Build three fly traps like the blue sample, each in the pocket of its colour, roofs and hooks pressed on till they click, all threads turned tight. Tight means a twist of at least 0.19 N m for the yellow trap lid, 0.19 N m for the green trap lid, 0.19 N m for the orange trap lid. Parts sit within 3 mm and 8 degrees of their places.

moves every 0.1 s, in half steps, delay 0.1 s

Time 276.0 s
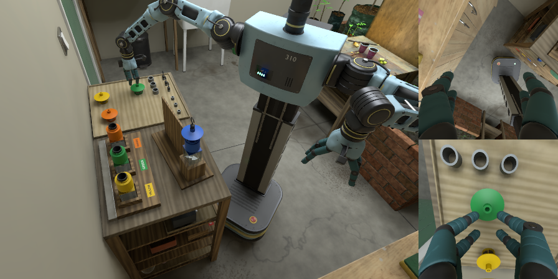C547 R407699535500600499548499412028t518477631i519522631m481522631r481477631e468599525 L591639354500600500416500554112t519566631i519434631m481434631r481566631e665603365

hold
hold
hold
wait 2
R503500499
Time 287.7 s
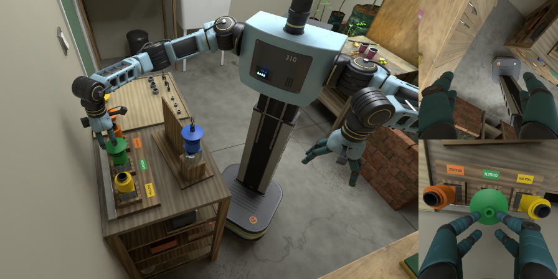C547 R417669399500600500548500412025t518479631i519521631m481520631r481480631e456623465 L592639354500600500416500554112t519566631i519434631m481434631r481566631e665602365

R489484595
R486494613
R485500619
R489502606
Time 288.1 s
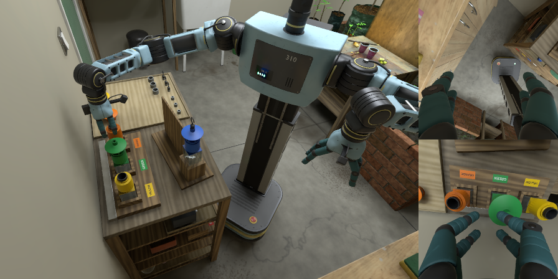C547 R415665411499600499548500412028t518478631i519522631m481522631r481478631e454622477 L592639354500600500416500554112t519566631i519434631m481434631r481566631e665602365

R492502583
R496500552
R499500528
hold
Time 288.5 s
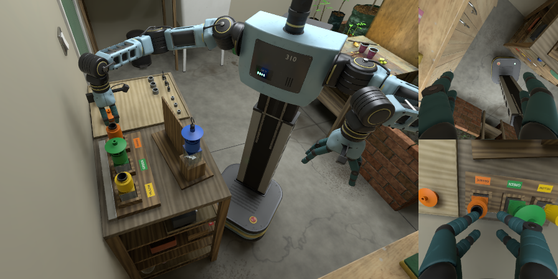C547 R414666425500600499548500412028t518478631i519522631m481522631r481478631e454619491 L592639354500600500416500554112t519566631i519434631m481434631r481566631e665602365

hold
hold
hold
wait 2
B495495505
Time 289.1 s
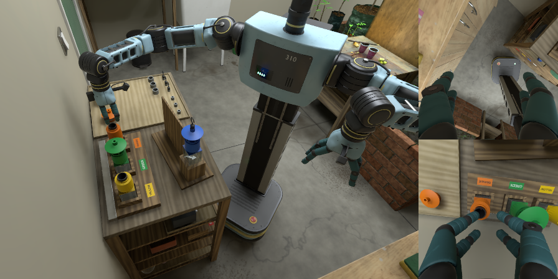C547 R414666427500600500548500412028t518478631i519522631m481522631r481478631e454619492 L592639354500600500416500554112t519566631i519434631m481434631r481566631e665602365

B488487514
B479478525
B472469533
B465461540
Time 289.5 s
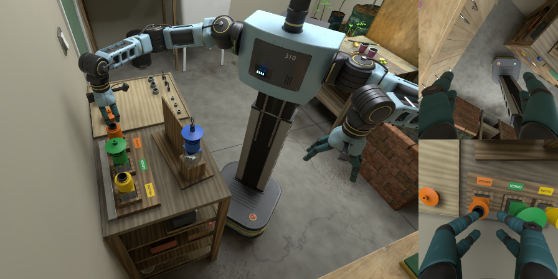C547 R414666426500600500551500414028t518478631i519522631m481522631r481478631e452619494 L595639360500600501414500551112t519566631i519434631m481434631r481566631e667602376

B461456546
B458453550
B457451552
B458452551
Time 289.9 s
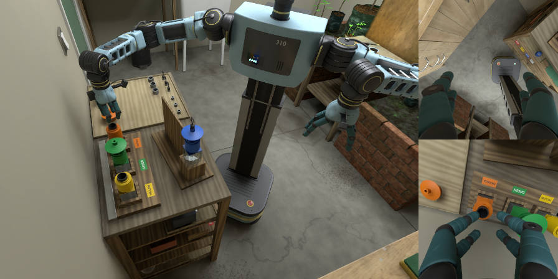C547 R413665429500600500562500422028t518478631i519522631m481522631r481478631e442619500 L601639388500600500408500539112t519566631i519434631m481434631r481566631e671602411

B460455548
B464460543
B470466536
B477474528
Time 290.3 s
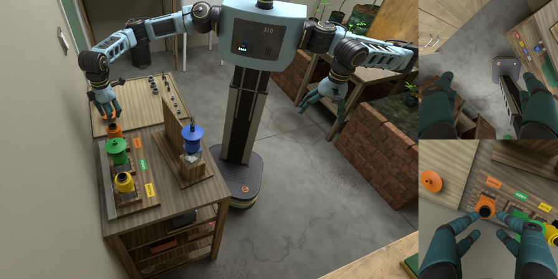C547 R412666430500600500573500431028t518478631i519522631m481522631r481478631e431619504 L603639417500600500403500526112t519566631i519434631m481434631r481566631e670602449

B484483518
B493493508
hold
hold
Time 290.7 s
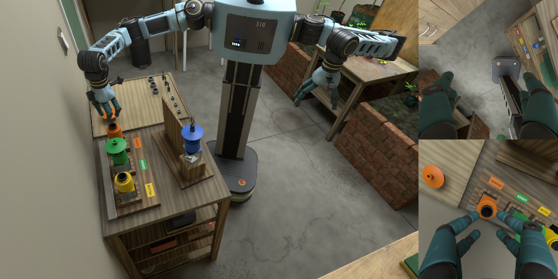C547 R411666431500600500577500436028t518478631i519522631m481522631r481478631e426619505 L603638429501600500402501520112t519566631i519434631m481434631r481566631e668602465

hold
hold
hold
R491508522
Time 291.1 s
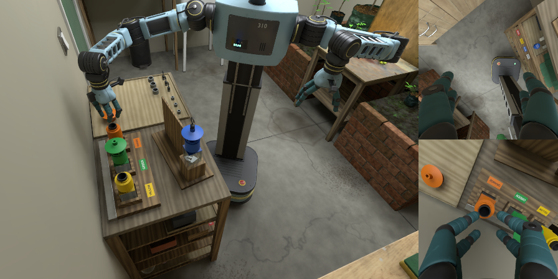C547 R412666430500600500577500436028t518478631i519522631m481522631r481478631e426619505 L604639427500600500402500520112t519566631i519434631m481434631r481566631e668602465

R480522537
R466538562
R454550585
R443558602500498500500
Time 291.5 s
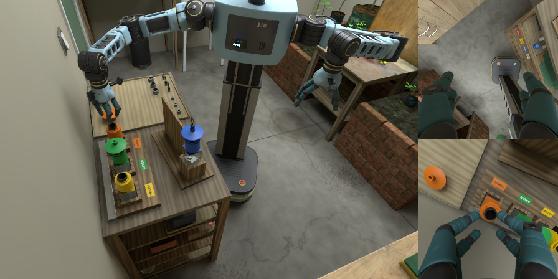C547 R409669434500600500577500436028t518478631i519522631m481522631r481478631e425618510 L604639427500600500402500520112t519566631i519434631m481434631r481566631e668602465

R440562609
R439562611
R439564611 L502500501
R437564610
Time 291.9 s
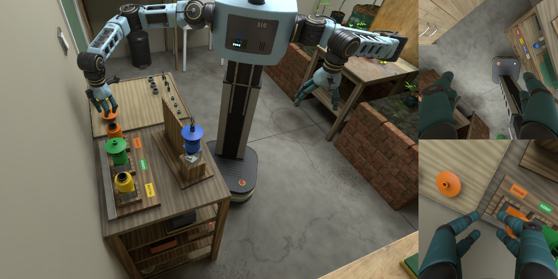C547 R400679450500600500577500436028t518478631i519522631m481522631r481478631e423611523 L604639428500600500402500520112t519566631i519434631m481434631r481566631e668602465

R438566608
R442564604
R448562595
R458552576
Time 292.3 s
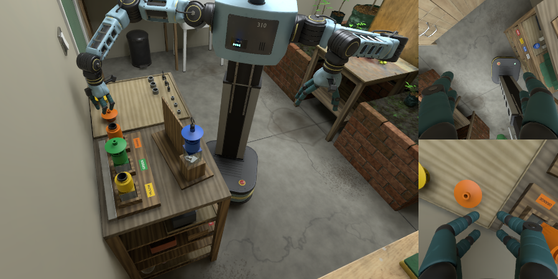C547 R391689467501600500577499436028t518478631i519522631m481522631r481478631e423603529 L604639428500600500402500520112t519566631i519434631m481434631r481566631e668602465

R471542555499498502500
R481532535
R490526524
R497522514502500501500
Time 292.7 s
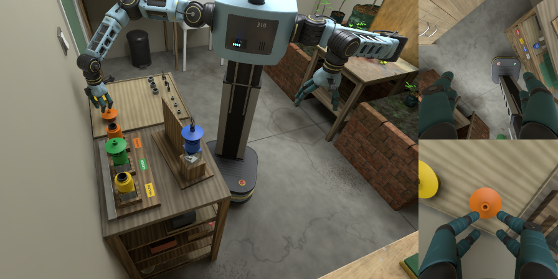C547 R385697477500600499578499437028t518478631i519522631m481522631r481478631e423602530 L603639428500600500402500520112t519566631i519434631m481434631r481566631e668602465

R499518508
hold
hold
R502500501
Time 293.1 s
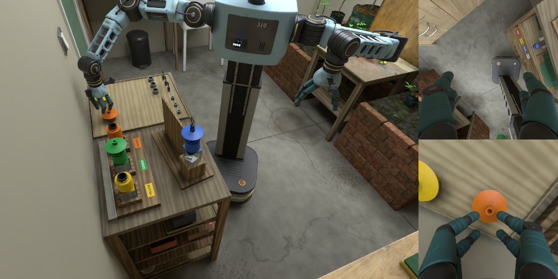C547 R384700479500600500578500437028t518478631i519522631m481522631r481478631e423604530 L604639428500600500402500520112t519566631i519434631m481434631r481566631e668602465

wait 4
R502498501
hold
hold
R503510497
R506524496
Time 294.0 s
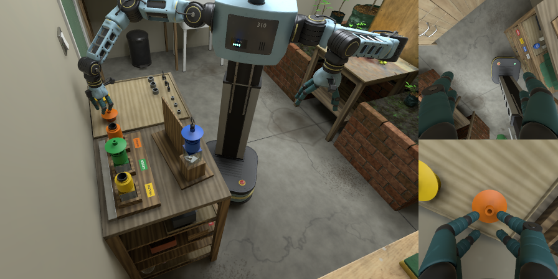C547 R384701478500600500578500437028t518478631i519522631m481522631r481478631e423604530 L604639428500600500402500520112t519566631i519434631m481434631r481566631e668602465

R506532496
R505532498t500506500i500495500m500495500r500505500
R502522501
R502514501t500506500i500495500m500495500r500505500
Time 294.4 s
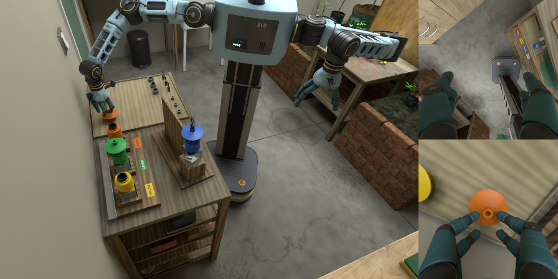C547 R384705478500600500578500437026t518479631i519521631m481521631r481478631e423607528 L604639428500600500402500520112t519566631i519434631m481434631r481566631e668602465

Rt500506500i500495500m500495500r500505500
Rt500506500i500495500m500495500r500505500
Rt500501500i500499500m500495500r500505500
Rm500495500r500505500
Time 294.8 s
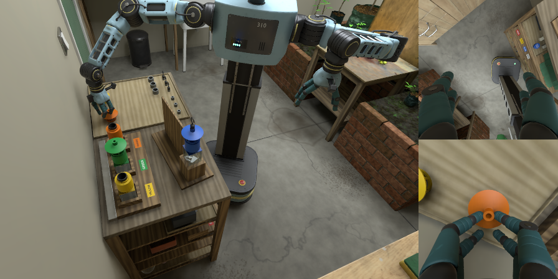C547 R384707477500600500577500437015t518486632i519516632m481515631r481485631e423608528 L604639428500600500402500520112t519566631i519434631m481434631r481566631e668602465

Ri500500499m500495500r500505500
Rm500495500r500505500
Rm500495500r500505500
Rm500495500r500505500
